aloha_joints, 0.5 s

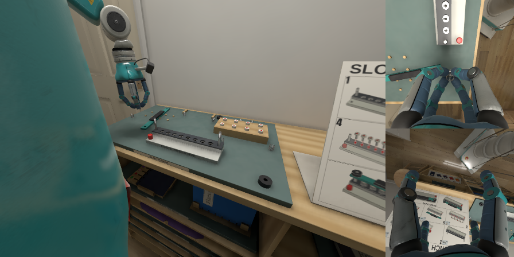R joints 127 60 -104 112 -54 76 155, 383 -168 317, 0 0 -100, 0 100 0, 126, tips 0 -73 123, 72 0 123, 0 72 123, -72 0 123. L joints 47 129 -80 128 -71 48 -102, 218 526 135, 5 -9 -99, -26 -96 7, 10, tips 0 12 122, 11 0 122, 0 -11 122, -12 0 122. Torso joints 486. Base. Head 55 28. Camera 128 75 267, 51 72 -47, 82 -57 0
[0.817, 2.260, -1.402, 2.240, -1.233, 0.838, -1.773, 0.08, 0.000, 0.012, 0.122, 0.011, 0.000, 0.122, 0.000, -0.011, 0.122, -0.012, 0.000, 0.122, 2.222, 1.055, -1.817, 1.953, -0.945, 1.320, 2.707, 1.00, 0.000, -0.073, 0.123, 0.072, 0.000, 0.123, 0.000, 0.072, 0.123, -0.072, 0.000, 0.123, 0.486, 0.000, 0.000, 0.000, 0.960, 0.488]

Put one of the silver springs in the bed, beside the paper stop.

[0.763, 2.010, -1.303, 2.275, -1.447, 0.796, -1.419, 0.00, 0.000, 0.007, 0.120, 0.003, 0.000, 0.119, 0.000, -0.002, 0.118, -0.004, 0.000, 0.118, 2.222, 1.056, -1.816, 1.954, -0.945, 1.320, 2.707, 1.00, 0.000, -0.073, 0.123, 0.072, 0.000, 0.123, 0.000, 0.072, 0.123, -0.072, 0.000, 0.123, 0.486, 0.000, 0.000, 0.000, 0.958, 0.488]
